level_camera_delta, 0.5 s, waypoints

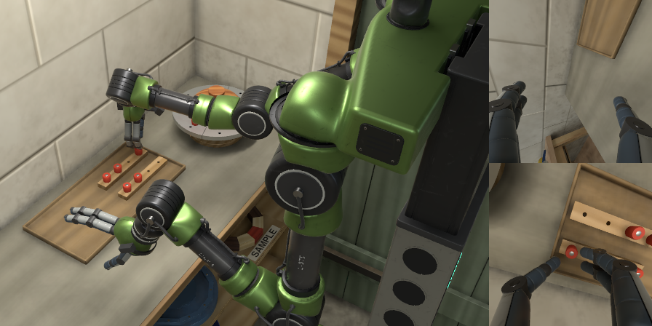R -252 1109 1369, 1 100 0, -11 0 -99, 29, tips 0 -24 146, 12 23 147, -12 22 146. L -279 1001 888, -84 46 28, 44 89 -15, 126, tips 0 75 145, 12 -74 147, -12 -74 147. Base. Camera 1180, 3 65 76, 100 -4 0

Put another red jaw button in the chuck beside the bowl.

R499530500500500501501t500499500i500500500m500500500 L500500500500500500500 B500500500
